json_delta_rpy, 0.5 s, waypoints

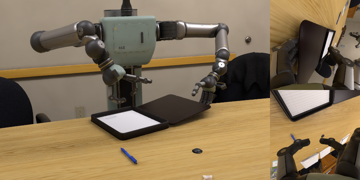R 620 -137 173, 16 50 -85, -14 87 48, 24, tips 0 -22 129, 23 103 129, 0 19 130, -23 103 129. L 422 258 74, 37 -73 -58, 26 -51 82, 77, tips 0 48 145, 23 -46 147, 0 -47 147, -23 -47 147. Camera 1687 -386 465, -94 24 -23, 26 97 -4

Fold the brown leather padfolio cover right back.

{"right": {"position": {"x": 85.9, "y": -34.7, "z": -68.3}, "rotation": {"roll": -15.7, "pitch": -1.7, "yaw": 1.0}, "thumb": {"thumb_x": 0.0, "thumb_y": -0.1, "thumb_z": 0.0}, "index": {"index_x": 0.0, "index_y": 0.0, "index_z": 0.3}, "middle": {"middle_x": 0.0, "middle_y": 0.8, "middle_z": 0.2}, "ring": {"ring_x": 0.0, "ring_y": 0.7, "ring_z": -0.1}}, "left": {"position": {"x": -11.3, "y": 20.0, "z": -16.2}, "rotation": {"roll": 0.2, "pitch": 0.1, "yaw": 0.2}, "thumb": {"thumb_x": 0.0, "thumb_y": 1.1, "thumb_z": 0.0}, "index": {"index_x": 0.0, "index_y": -0.5, "index_z": 0.0}, "middle": {"middle_x": 0.0, "middle_y": -0.1, "middle_z": 0.0}, "ring": {"ring_x": 0.0, "ring_y": 2.0, "ring_z": 0.0}}}
